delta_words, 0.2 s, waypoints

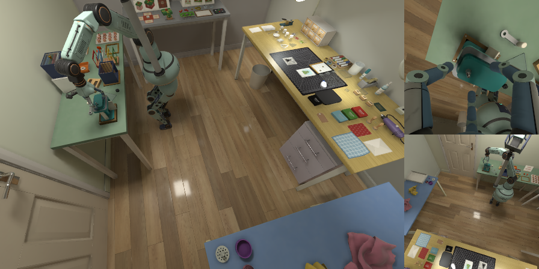R -657 768 695, -3 100 5, -26 -6 96, 77, tips 0 -47 146, 40 23 147, -40 23 147. Base. Camera 1760, 1 86 51, 100 -1 0

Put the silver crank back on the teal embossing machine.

R left 40 up 13 away 10 tipaway 0 close 37t500521500i482490500m517490500 B500500500
